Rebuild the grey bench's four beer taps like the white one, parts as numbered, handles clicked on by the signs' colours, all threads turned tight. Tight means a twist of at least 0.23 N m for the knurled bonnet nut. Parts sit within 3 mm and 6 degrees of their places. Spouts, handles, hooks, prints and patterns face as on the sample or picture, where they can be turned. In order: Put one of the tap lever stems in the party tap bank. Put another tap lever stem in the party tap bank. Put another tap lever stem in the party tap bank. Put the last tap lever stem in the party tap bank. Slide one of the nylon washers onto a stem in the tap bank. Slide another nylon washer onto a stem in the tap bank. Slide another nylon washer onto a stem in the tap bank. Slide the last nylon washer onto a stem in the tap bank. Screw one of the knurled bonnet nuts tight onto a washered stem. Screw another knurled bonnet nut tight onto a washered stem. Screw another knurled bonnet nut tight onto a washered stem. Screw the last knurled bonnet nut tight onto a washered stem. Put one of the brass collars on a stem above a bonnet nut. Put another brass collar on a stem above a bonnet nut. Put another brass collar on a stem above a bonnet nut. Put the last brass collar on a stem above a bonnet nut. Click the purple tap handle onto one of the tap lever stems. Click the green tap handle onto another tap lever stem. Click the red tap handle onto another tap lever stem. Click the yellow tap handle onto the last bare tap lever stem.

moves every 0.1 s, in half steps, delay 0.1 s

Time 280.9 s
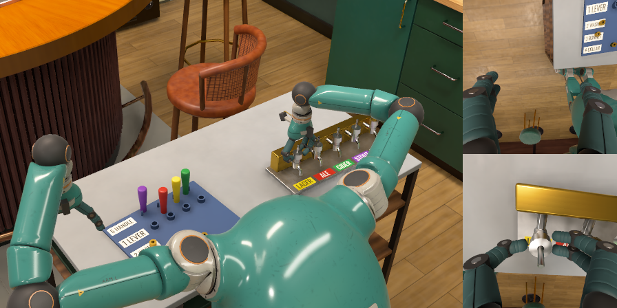C539 R563816641501600501563499577034t500474630i512525631m488525631e626747604 L420761497500600501587500549126t500575645i512426647m488426647e421738430

R500500500500392500500
R500500500500390500500t500505500i500496500m500496500
R502500500500390498500i500495500m500495500e500498500
R502502500500394498500t500505500i500495500m500495500
R500500502500410500500t500498500i500495500m500495500
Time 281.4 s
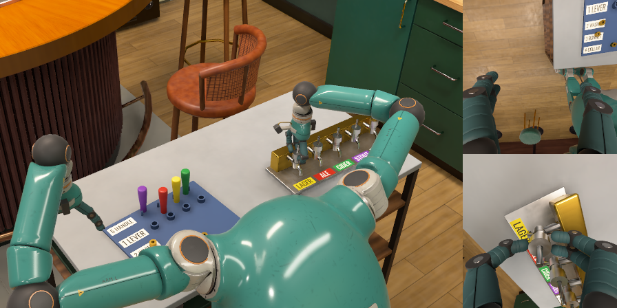C539 R563816641501600501466500594029t500477630i512522631m488522631e627748604 L420761497500600501587500549126t500575645i512426647m488426647e421738430

R500500502500430500500i500495500m500499500
R500500502500462500500i500495500
Rt500502499i500499499m500499499
R500500500500498500500t500505498i500498499m500496499
R500500500500502500500
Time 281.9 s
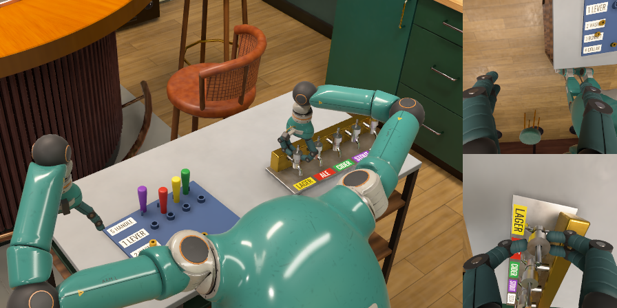C539 R563816642500600501424500565027t500475630i512518631m488519631e627748604 L420761497500600501587499550126t500575645i512426647m488426647e421738430

R500500500500514500500t500505498i500497499m500496499
R500500500500534500500t500505498i500496498
R500500500500566500500t500506498m500496498
R500500500500594500500i500495498e498492500
R500500500500606500500t500507498m500495498
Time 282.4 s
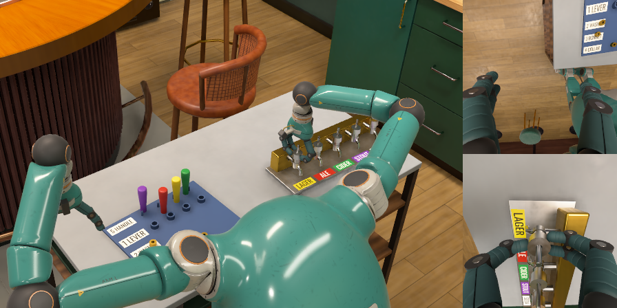C539 R563816642501600501444500583025t500476629i512518631m488518631e627748604 L420761497500600501587500549126t500575645i512426647m488426647e421738430

R500500500500610502500
R498500498500610502500
R498500498500610500500
R498500500500610500500i500494497m500494497
R498500500500610502500t500507497i500493497m500493497e498492500
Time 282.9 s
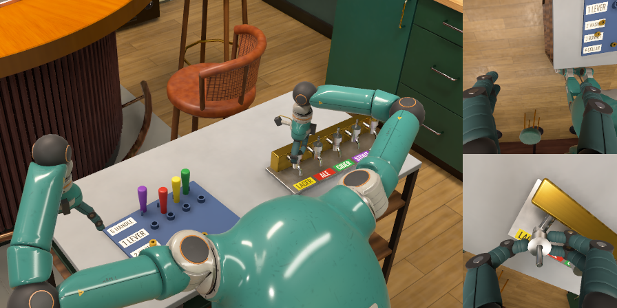C539 R563816641501600501542499591024t500477630i512518631m488518631e627748604 L420761497500600501587500549126t500575645i512426647m488426647e421738430

R498500500500608502500t500508496i500492496
R498500500500610502500m500492497
R498500500500610502500
R498500500500610502500
R496500500500610500500
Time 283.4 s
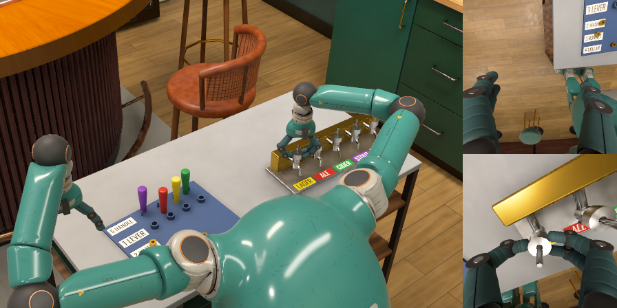C539 R564816641501600501600499501024t500477630i512518631m488518631e627747604 L420761497500600501587500549126t500575645i512426647m488426647e421738430

R496500500500610500500e496496502
R496500500500610502500
R496498500500608502500
R496500502500610502500
R496500502502610502500e498492500
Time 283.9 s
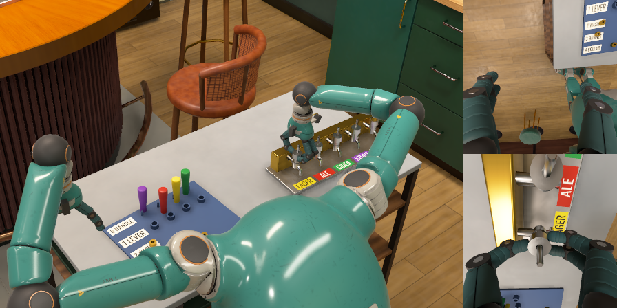C539 R564816641501600500552499415024t500477630i512518631m488518631e626747604 L420761497500600501587500550126t500575645i512426647m488426647e421738430

R498498502502610502500
R498498502500608502500
R498500502500608502500
R498498502502610500500
R498498502502610500500
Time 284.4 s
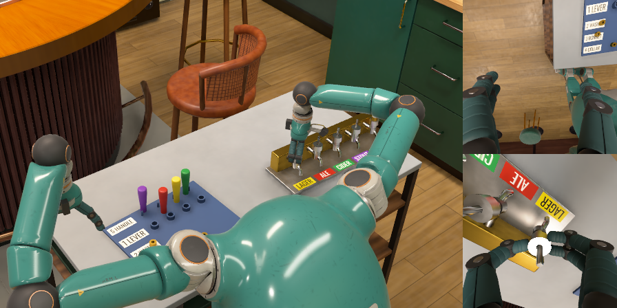C539 R563816641500600500453501412024t500477630i512518631m488518631e626746604 L420761497500600501587500549126t500575645i512426647m488426647e421738430

R498498502500610500500
R498498502500610500500e500492500
R498498502500608500500
R498498502502592500500
R500498502502570500500
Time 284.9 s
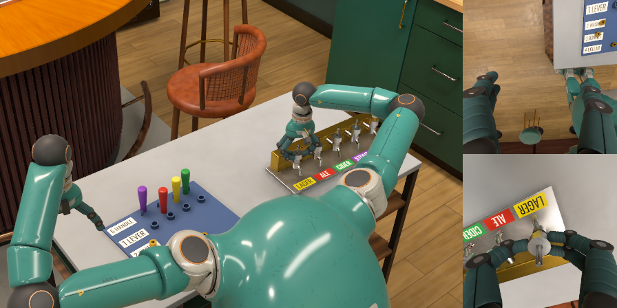C539 R563816641501600500400501493024t500477630i512518631m488518631e626745604 L420761496500600501587500549126t500575645i512426647m488426647e421738430

R500498500500538500500
R500498500500514500500
hold
hold
hold
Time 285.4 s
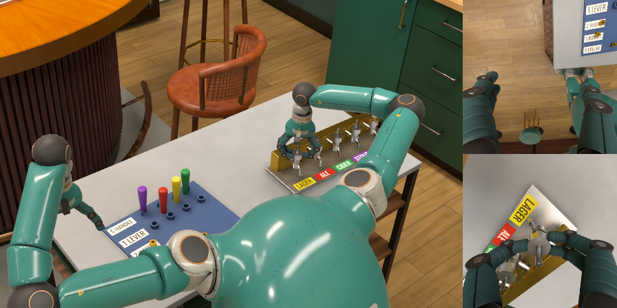C539 R563816641501600501402501518024t500477630i512518631m488518631e626745604 L420761497500600501587500549126t500575645i512426647m488426647e421738430

hold
hold
R500496500
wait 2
R500496500500498500500t500504499i500496498m500496498
Rt500500499i500499500m500499500
R500496500500498500500t500498500i500502500m500502500
R500498500500496500500t500497500i500503500m500503500
R500502500500484500500t500497500i500505500m500504500
